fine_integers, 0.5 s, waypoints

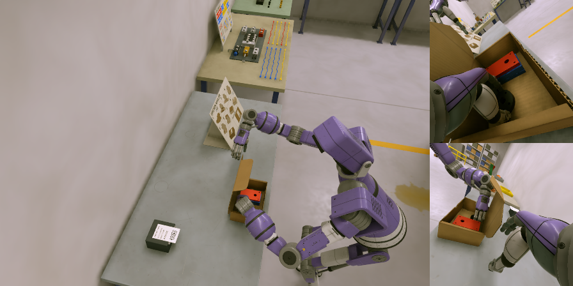R 589 -208 948, -4 23 -97, 28 94 21, 75, tips 15 2 125, 21 92 125, 4 92 125, -12 93 122. L 520 51 797, 4 0 -100, -17 99 -1, 46, tips 14 -17 124, 21 -79 125, 4 -77 125, -13 -72 121. Base. Camera 472 976 2202, 16 -69 -71, -97 -24 2
58943,-20776,94762,-4268,-30183,-3493,7546,1542,166,12450,2087,9201,12506,411,9223,12527,-1217,9282,12156,51985,5147,79722,-2638,30886,-60,4637,1434,-1660,12398,2111,-7867,12499,350,-7725,12525,-1280,-7185,12126,0,0,0

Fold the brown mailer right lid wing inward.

57880,-20591,93465,-4200,-30248,-3621,7593,1546,156,12449,2083,9219,12504,417,9205,12526,-1231,9339,12178,51912,5241,78735,-2653,30930,61,3139,1849,-5554,11110,2018,-5461,12002,412,-6427,12205,-1282,-7215,12129,-8,6,2
